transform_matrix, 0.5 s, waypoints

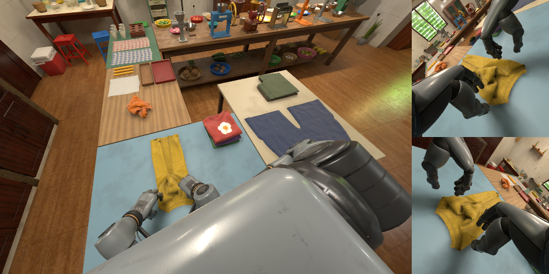R 267 -28 84, -2 -2 -100, 95 30 -2, 35, tips 17 21 124, 26 72 125, 6 73 125, -15 73 121. L 279 118 84, 1 -2 -100, -82 57 -2, 37, tips 16 -20 123, 26 -74 124, 6 -74 125, -15 -74 121. Base. Camera 113 -32 735, 49 -25 -83, -46 -89 0
right matrix: -0.299 0.954 -0.017 0.267 0.954 0.299 -0.016 -0.028 -0.010 -0.021 -1.000 0.084; gripper: 0.035; thumb: 0.017 0.021 0.124; index: 0.026 0.072 0.125; middle: 0.006 0.073 0.125; ring: -0.015 0.073 0.121
left matrix: -0.573 -0.819 0.014 0.279 -0.819 0.573 -0.020 0.118 0.008 -0.023 -1.000 0.084; gripper: 0.037; thumb: 0.016 -0.020 0.123; index: 0.026 -0.074 0.124; middle: 0.006 -0.074 0.125; ring: -0.015 -0.074 0.121
base: 0.000 0.000 0.000

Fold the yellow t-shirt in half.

right matrix: -0.229 0.973 0.008 0.238 0.973 0.229 0.001 -0.022 -0.001 0.008 -1.000 0.076; gripper: 0.036; index: 0.026 0.073 0.125; middle: 0.006 0.072 0.125
left matrix: -0.477 -0.879 0.002 0.273 -0.879 0.477 -0.008 0.116 0.006 -0.005 -1.000 0.078; gripper: 0.036; thumb: 0.016 -0.021 0.123; middle: 0.006 -0.073 0.125; ring: -0.015 -0.073 0.121
